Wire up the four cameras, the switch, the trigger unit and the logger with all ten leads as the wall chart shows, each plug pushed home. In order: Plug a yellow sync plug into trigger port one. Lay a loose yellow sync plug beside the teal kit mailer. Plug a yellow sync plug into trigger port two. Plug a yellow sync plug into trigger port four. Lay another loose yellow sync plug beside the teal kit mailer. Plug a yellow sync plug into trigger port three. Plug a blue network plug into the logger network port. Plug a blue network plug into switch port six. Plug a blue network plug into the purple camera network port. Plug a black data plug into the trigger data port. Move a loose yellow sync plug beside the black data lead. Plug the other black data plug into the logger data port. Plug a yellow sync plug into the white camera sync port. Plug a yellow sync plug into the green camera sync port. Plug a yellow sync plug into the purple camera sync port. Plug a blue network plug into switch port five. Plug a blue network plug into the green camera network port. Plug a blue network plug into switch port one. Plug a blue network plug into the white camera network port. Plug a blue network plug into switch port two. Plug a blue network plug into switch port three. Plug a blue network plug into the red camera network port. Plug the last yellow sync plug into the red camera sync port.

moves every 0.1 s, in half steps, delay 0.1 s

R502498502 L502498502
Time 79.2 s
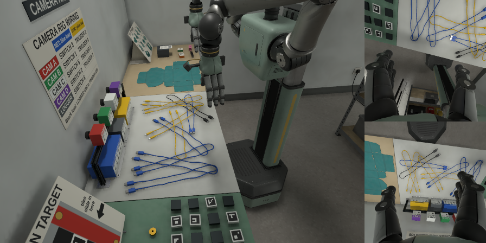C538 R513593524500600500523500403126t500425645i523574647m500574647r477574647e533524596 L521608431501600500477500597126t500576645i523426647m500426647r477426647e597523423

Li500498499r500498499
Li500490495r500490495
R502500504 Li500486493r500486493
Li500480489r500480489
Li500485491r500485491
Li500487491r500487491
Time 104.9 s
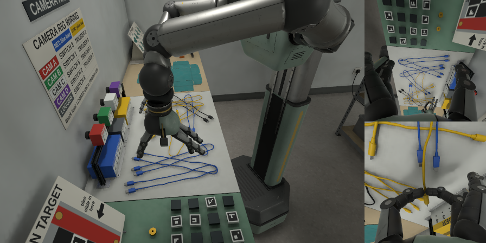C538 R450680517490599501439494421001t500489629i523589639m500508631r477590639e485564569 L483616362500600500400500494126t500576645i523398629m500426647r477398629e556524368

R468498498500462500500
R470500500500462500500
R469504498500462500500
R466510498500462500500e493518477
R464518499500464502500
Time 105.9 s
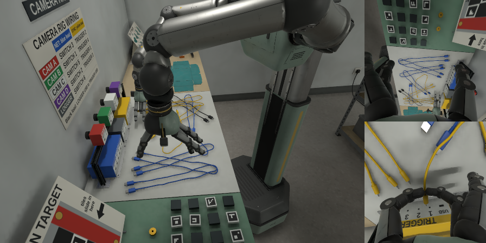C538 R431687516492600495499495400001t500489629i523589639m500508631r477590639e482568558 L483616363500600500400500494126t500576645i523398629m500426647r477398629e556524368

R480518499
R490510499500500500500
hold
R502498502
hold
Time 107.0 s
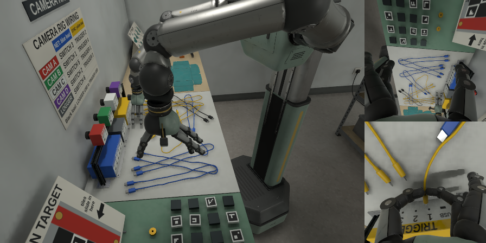C538 R426691515491599495502495400001t500489629i523589639m500508631r477590639e482572552 L483616362500600500400500494126t500576645i523398629m500426647r477398629e556524367

R492496497500492502500
R492496499
R492496499500498502500
R492498499
R494498499
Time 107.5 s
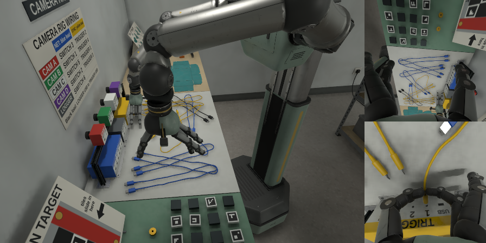C538 R423691515489599494507495400001t500489629i523589639m500508631r477590639e481572551 L483616362500600500400500494126t500576645i523398629m500426647r477398629e556524367

R494496501
R490496501
Rt500504498i500498501m500494497r500498501
Ri500496502m500493496r500495503
Rt500505497i500495503m500492495r500494504
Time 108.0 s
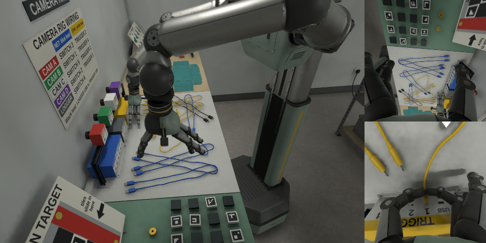C538 R421691515489599495508495400001t500489629i523588639m500508631r477589639e481573549 L483616362500600500400500494126t500576645i523398629m500426647r477398629e556524368

Ri500495503r500493504
Ri500495503
Ri500495503
Ri500496502r500497501
hold
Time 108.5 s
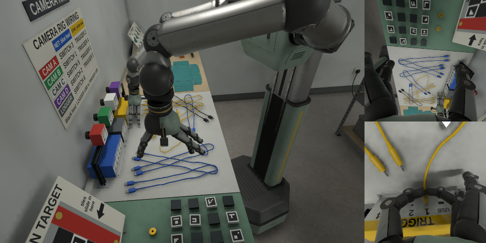C538 R421691515489599495508495400001t500489629i523582643m500508631r477582644e481573549 L483616362500600500400500494126t500576645i523398629m500426647r477398629e556524368

R496494500i500498501r500497501
R492494499
R486494500
R486494500
R482492498
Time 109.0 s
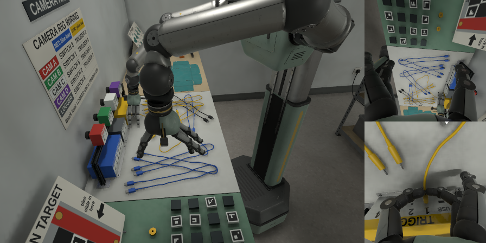C538 R420691515489599495508496400001t500490629i523578645m500508631r477578645e481573548 L483616362500600500400500494126t500576645i523398629m500426647r477398629e556524368

R478490499
R474490499
hold
hold
hold
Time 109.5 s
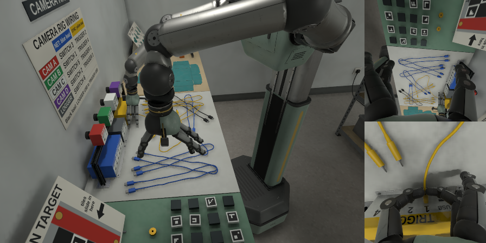C538 R419691515490599495508496400001t500490629i523578645m500508631r477578645e481574545 L483616362500600500400500494126t500576645i523398629m500426647r477398629e556524368

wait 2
R490494501
R496496500
R500496502t500502498i500506497m500495496r500506497
R502496502t500498500i500514492m500502499r500517491
Rt500495500i500517490m500506500r500520488
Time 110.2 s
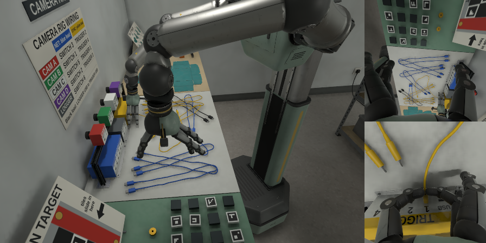C538 R419691515489599495508496400001t500490629i523579645m500508631r477579644e481574546 L483616362500600500400500494126t500576645i523398629m500426647r477398629e556524368

R502492502t500498501i500519487m500502501r500515490
R510478501t500495501m500504501r500510492
R522462501
R547454504t500498500
R569456507500504500500
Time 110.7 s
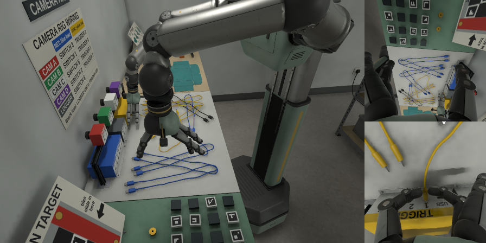C538 R421687515489599494508495400010t500485629i523602630m500513631r477601631e481570551 L483616362500600500400500494126t500576645i523398629m500426647r477398629e556524367

R565470506498518500500r500501499
R551486506498530498500
R549494504496536499500
R553494505496536500500
R555494507498536500500
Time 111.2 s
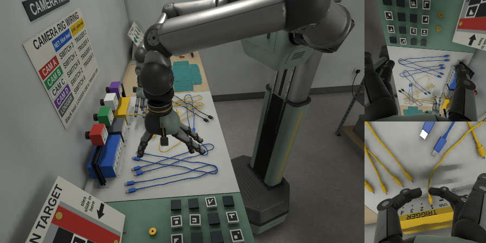C538 R436681516488599495488493401012t500484629i523602630m500514631r477603629e485565566 L483616363500600500400500494126t500576645i523398629m500426647r477398629e556524368

R557494507498536500500e511502525
R559494507498536500500e511500523
R559494507498536498500e511500523
R557496507496536499500e510506519
R555494507496538500500e510504519
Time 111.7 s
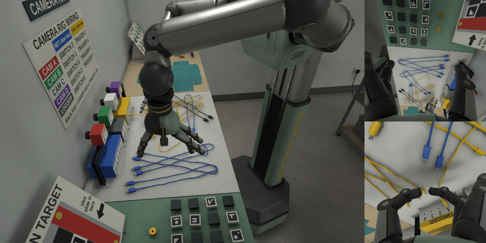C538 R451679518486599497456491411012t500484629i523602630m500514631r477603629e488565575 L483616363500600500400500494126t500576645i523398629m500426647r477398629e556524367

R555494507498536500500
R555494507498536500500
R551496506498536500500
R545500506498536500500
R547506504498536500500
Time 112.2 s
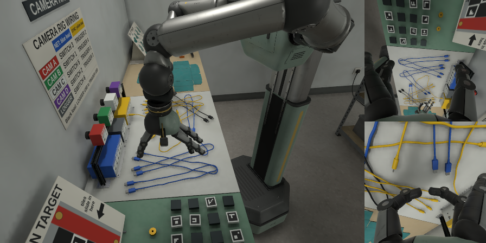C538 R464678520485599499430489429012t500484629i523602630m500514631r477603629e492566581 L483616363500600500400500494126t500576645i523398629m500426647r477398629e556524368

R551512506498534500500
R557520507498532500500
R557526507498528500500
R545526504498522500500
R529520502498516502500e497508494
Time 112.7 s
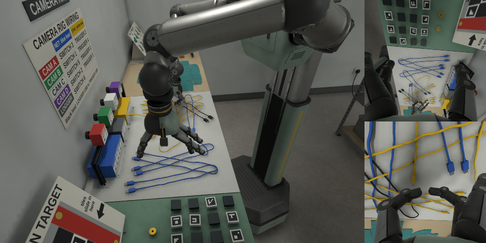C538 R479683522484599503411487457012t500484629i523602630m500514631r477603629e493571582 L483616363500600500400500494126t500576645i523398629m500426647r477398629e556524368

R514508502e497502490
hold
hold
hold
hold
R503516496500504500500
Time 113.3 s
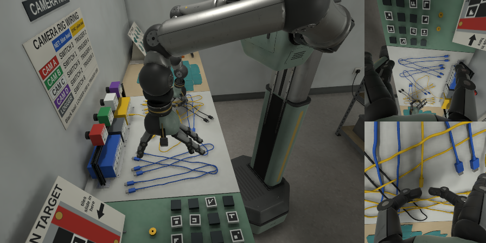C538 R483686522484599503408486464012t500484629i523602630m500514631r477603629e493572582 L483616363500600500400500494126t500576645i523398629m500426647r477398629e556524368

R507534489500506500500
R509538489500506498500
R507532491500506500500
R505526495
R504522498
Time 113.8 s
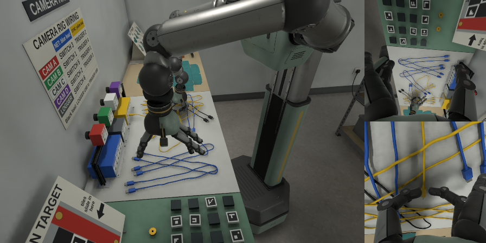C538 R484694520484599504406487468012t500484629i523602630m500514631r477603629e492577578 L483616362500600500400500494126t500576645i523398629m500426647r477398629e556524368

R502518500
R502516500
R502510500
hold
hold
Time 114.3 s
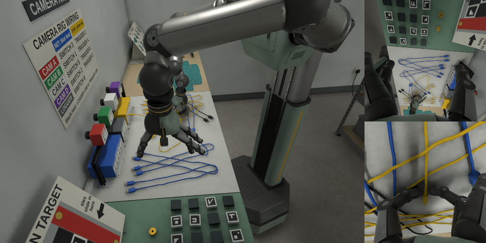C538 R484698520484599504406487468012t500485628i523602630m500514631r477603629e492580576 L483616362500600500400500494126t500576645i523398629m500426647r477398629e556524368

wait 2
R502498500t500499501
R502496498t500501501m500498500
Rt500505501m500495500
Rt500505500m500495500
Rt500505500m500494500
Rt500504500m500494500
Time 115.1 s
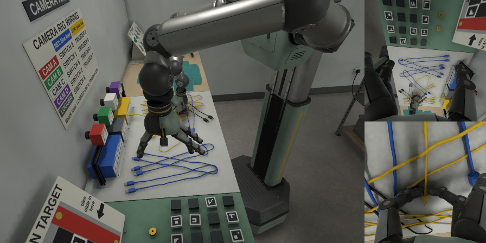C538 R484698520484599504406486468005t500487629i523602630m500510631r477603629e492580576 L483616363500600500400500494126t500576645i523398629m500426647r477398629e556524368

Rt500500499m500498499
Rt500503497i500499501m500494496r500498502
Rt500505496i500496504m500491494r500494505
R502496500t500506496i500492506m500490494
R502478502t500506497i500493506r500494505
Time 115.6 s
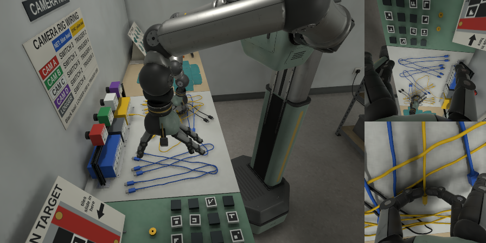C538 R484698520484599504406486468002t500489629i523602630m500508631r477602630e492580576 L483616362500600500400500494126t500576645i523398629m500426647r477398629e556524368

R500460504i500494505m500491495r500494505
R502452516i500493505r500494505e503468522
R504448534500502500500r500493505
R505444554500504500500
R506446568500506500500i500496502
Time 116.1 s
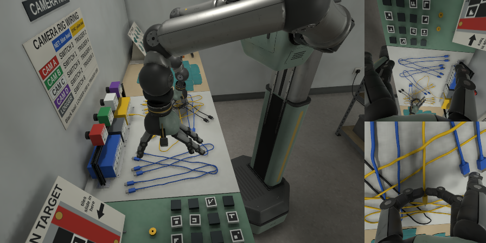C538 R484689522484599504406486468000t500489629i523591639m500507631r477593638e494573582 L483616362500600500400500494126t500576645i523398629m500426647r477398629e556524368

R506460580502506500500i500496502r500498501
R507474590502506500500i500495503r500498501
R507488592500506500500i500495503r500498501
R506498594500506500500r500497502
R507510588500506500500
